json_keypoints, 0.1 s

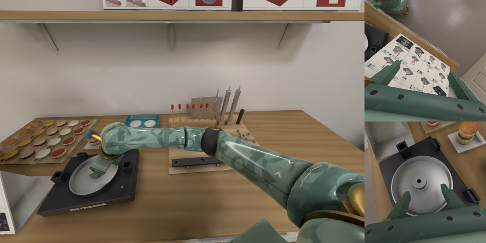R 489 153 1003, 29 52 -80, 88 -48 1, 70. L 449 601 1245, 0 0 -100, -1 100 0, 110. Base. Head -23 39. Camera 131 -32 1429, 72 -30 -63, -38 -92 0
{"right": {"points": [454.4, 90.8, 1099.4, 449.5, 174.9, 1002.7, 528.9, 131.6, 1003.3]}, "left": {"points": [449.5, 600.8, 1365.0, 448.8, 666.2, 1245.2, 449.9, 536.2, 1244.8]}, "base": [0.0, 0.0, 0.000], "head": [-0.394, 0.677]}

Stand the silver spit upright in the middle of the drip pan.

{"right": {"points": [458.3, 53.9, 1111.4, 459.4, 141.2, 1017.5, 531.0, 86.4, 1010.9]}, "left": {"points": [449.6, 600.5, 1365.1, 448.9, 666.0, 1245.4, 450.0, 536.0, 1244.8]}, "base": [0.1, 0.1, 0.000]}
